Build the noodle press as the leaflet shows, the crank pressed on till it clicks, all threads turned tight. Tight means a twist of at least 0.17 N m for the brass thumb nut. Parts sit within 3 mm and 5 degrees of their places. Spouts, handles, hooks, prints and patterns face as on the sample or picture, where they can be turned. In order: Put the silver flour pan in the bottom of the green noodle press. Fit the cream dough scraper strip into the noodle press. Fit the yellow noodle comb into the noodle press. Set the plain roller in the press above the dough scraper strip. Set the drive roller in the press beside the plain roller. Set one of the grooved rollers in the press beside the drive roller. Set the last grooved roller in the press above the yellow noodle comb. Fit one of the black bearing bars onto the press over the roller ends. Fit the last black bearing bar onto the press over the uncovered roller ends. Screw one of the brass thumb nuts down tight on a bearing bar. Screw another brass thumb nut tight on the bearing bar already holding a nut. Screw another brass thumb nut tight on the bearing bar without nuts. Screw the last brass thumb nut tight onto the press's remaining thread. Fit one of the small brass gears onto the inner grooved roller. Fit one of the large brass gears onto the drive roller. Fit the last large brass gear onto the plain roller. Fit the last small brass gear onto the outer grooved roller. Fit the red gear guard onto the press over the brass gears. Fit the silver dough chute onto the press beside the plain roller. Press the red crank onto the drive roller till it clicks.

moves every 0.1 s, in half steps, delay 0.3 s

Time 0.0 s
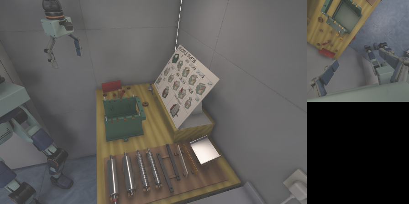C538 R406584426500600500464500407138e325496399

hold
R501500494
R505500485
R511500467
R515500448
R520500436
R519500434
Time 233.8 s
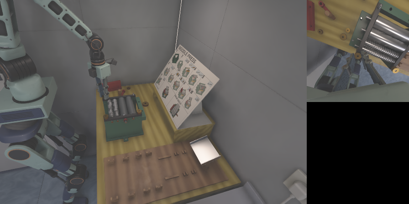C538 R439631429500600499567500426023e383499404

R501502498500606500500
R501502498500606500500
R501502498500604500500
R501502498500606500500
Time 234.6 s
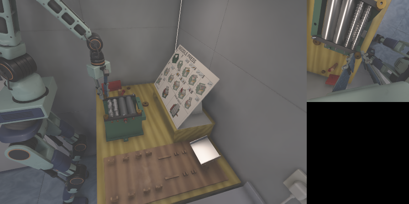C538 R439631430500600500425500434023e382498410

R501502498499606502500
R501502498500606500500
R501502498500606500500
R501502498500602500500
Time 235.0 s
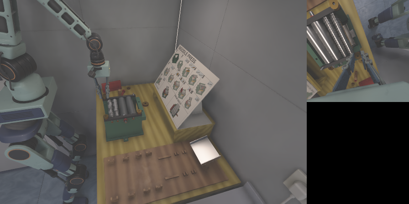C538 R439631430500600500400500506023e382498411

R501502498500584500500
R501502498500560500500
R501502498500532500500
hold
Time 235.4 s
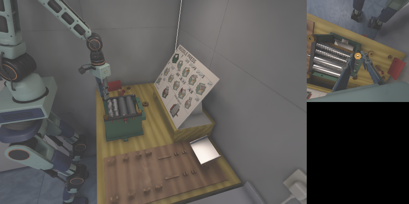C538 R439631430500600500432500573023e381498413

hold
R501502498499478502510
R499502497499452502500
R499502497500424500500
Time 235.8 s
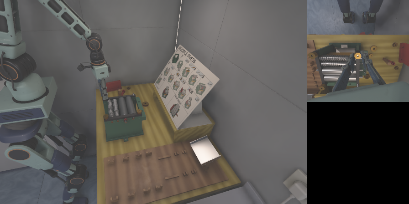C538 R439631430500600500449500586023e381498413

R499502497500404500500
R499502497500394500500e505500484
R501502498500392500500
R500500500500392500500
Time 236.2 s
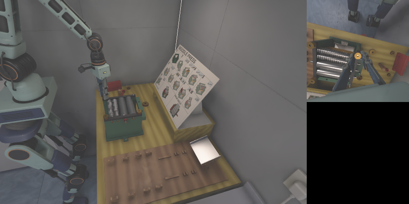C538 R439631430500600500419500558023e381498413

R499500502500392500500
R500500500500394500500
R500500500500396500500
R500500500500396500500
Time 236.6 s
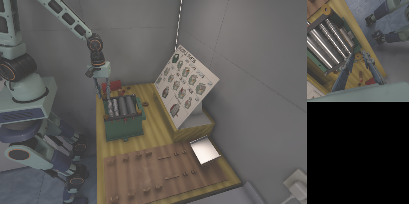C538 R439632429500600499402499482034e382498410

R500500500500394500500
R500500500500394500500
R500500500500396500500
R500500500500394500500e507504481
